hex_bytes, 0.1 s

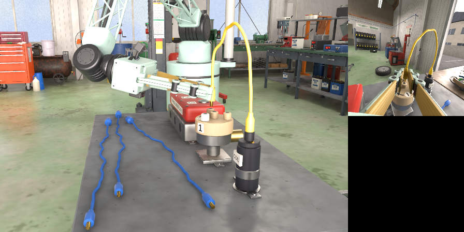R 79 148 828, 93 19 -32, -33 1 -94, 16. Camera 331, 0 25 97, 100 1 0

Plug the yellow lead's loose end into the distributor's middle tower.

7FA7F98197FB80C7FAFFF
